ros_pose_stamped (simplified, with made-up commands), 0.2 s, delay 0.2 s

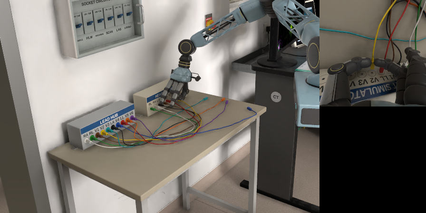R 723 -359 35, 17 23 -96, 32 91 28, 5, tips 0 -15 157, 30 96 176, 0 13 159, -30 99 175. Base. Camera 259 1490 799, 27 -88 -38, -96 -27 -6
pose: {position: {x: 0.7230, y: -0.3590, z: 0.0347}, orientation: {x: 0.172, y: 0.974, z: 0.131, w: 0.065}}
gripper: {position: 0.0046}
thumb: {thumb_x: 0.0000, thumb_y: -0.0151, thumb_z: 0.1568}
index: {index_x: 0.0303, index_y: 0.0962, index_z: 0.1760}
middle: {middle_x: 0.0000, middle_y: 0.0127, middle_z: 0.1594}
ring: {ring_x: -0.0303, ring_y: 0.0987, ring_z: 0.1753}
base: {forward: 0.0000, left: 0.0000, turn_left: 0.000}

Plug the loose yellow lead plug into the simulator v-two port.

pose: {position: {x: 0.7251, y: -0.3600, z: 0.0347}, orientation: {x: 0.173, y: 0.974, z: 0.130, w: 0.067}}
gripper: {position: 0.0000}
thumb: {thumb_x: 0.0000, thumb_y: -0.0031, thumb_z: 0.1493}
index: {index_x: 0.0303, index_y: 0.0958, index_z: 0.1762}
middle: {middle_x: 0.0000, middle_y: -0.0078, middle_z: 0.1466}
ring: {ring_x: -0.0303, ring_y: 0.0985, ring_z: 0.1753}
base: {forward: 0.0001, left: 0.0000, turn_left: 0.000}
